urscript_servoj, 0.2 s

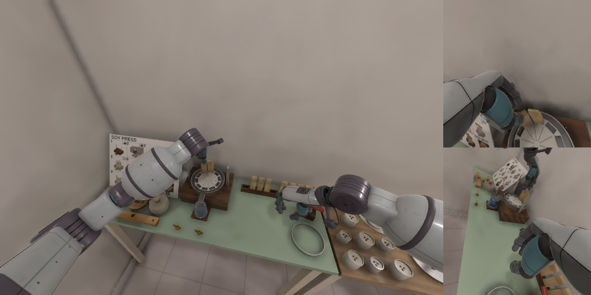R joints 50 69 -56 126 62 -50 6, 519 -216 150, 0 0 -100, 67 74 0, 24, tips 21 36 153, 34 80 155, 9 80 155. L joints 53 34 -43 109 15 -92 73, 742 169 203, 15 -10 -98, -88 -47 -8, 20, tips 21 -38 154, 33 -78 154, 9 -78 154. Torso joints 535. Base. Head 6 38. Camera 156 9 745, 78 8 -62, 11 -99 0
servoj([0.8751, 1.1980, -0.9757, 2.2038, 1.0798, -0.8655, 0.1057]) # right
rq_move(204) # right
set_thumb([0.021, 0.036, 0.153]) # right
set_index([0.034, 0.080, 0.155]) # right
set_middle([0.009, 0.080, 0.155]) # right
servoj([0.9331, 0.5997, -0.7541, 1.9086, 0.2576, -1.6027, 1.2749]) # left
rq_move(213) # left
set_thumb([0.021, -0.038, 0.154]) # left
set_index([0.033, -0.078, 0.154]) # left
set_middle([0.009, -0.078, 0.154]) # left
set_torso([0.535])
set_base([0.000, 0.000, 0.0000])
set_head([0.1062, 0.6674])

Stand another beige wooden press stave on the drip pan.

servoj([0.8997, 1.1389, -0.9296, 2.1639, 0.9296, -0.9632, 0.3788]) # right
rq_move(203) # right
set_thumb([0.021, 0.035, 0.153]) # right
servoj([0.9728, 0.6553, -0.7112, 1.9575, 0.3671, -1.6278, 1.1848]) # left
rq_move(214) # left
set_base([0.000, 0.000, 0.0001])
